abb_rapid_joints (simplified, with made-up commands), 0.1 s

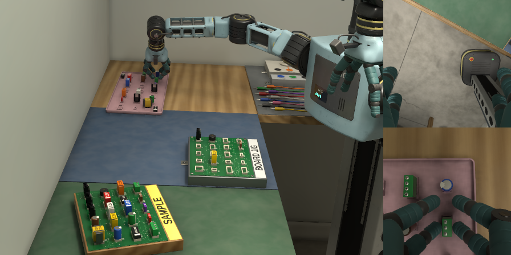R joints 121 84 -126 62 -110 89 5, 350 -735 37, -19 -37 -91, -89 46 0, 13, tips 19 -15 130, 19 14 130, -19 14 130, -19 -14 130. L joints 168 46 -146 72 -51 115 -81, 403 401 355, 0 0 -100, 0 -100 0, 112, tips 19 66 131, 19 -66 131, -19 -66 131, -19 66 131. Torso joints 630. Base. Camera 1200 1217 755, -42 -81 -40, -90 44 5
T_ROB_R: MoveAbsJ [120.8,83.7,-125.7,61.5,-109.6,89.0,4.7], v10, fine, tool0;
T_ROB_R: g_MoveTo 12.8;
T_ROB_R: Set_thumb [18.6,-15.4,130.1];
T_ROB_R: Set_index [18.6,13.6,129.6];
T_ROB_R: Set_middle [-18.6,14.3,129.5];
T_ROB_R: Set_ring [-18.6,-14.5,129.6];
T_ROB_L: MoveAbsJ [168.4,46.5,-145.9,72.1,-50.8,115.3,-80.7], v10, fine, tool0;
T_ROB_L: g_MoveTo 111.7;
T_ROB_L: Set_thumb [18.6,66.1,131.1];
T_ROB_L: Set_index [18.6,-66.1,131.0];
T_ROB_L: Set_middle [-18.6,-66.1,131.0];
T_ROB_L: Set_ring [-18.6,66.1,131.0];
Set_torso [630.4];
Set_base [0.0,0.0,0.0];

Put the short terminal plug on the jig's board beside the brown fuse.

T_ROB_R: MoveAbsJ [119.8,83.8,-125.9,61.5,-108.8,87.7,5.2], v50, fine, tool0;
T_ROB_R: g_MoveTo 20.4;
T_ROB_R: Set_thumb [18.6,-18.5,131.3];
T_ROB_R: Set_index [18.6,18.1,131.1];
T_ROB_R: Set_middle [-18.6,18.2,131.2];
T_ROB_R: Set_ring [-18.6,-18.4,131.3];
Set_base [-0.1,0.0,0.0];
